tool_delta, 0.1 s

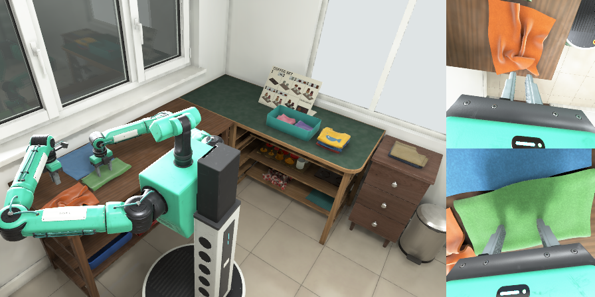R -588 1172 1325, 0 100 0, 62 0 78, 60. L -706 1016 1074, 1 100 0, 79 -1 -61, 18. Base. Camera 1963, 3 60 80, 100 -5 0

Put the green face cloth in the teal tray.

R500501506 L500500500
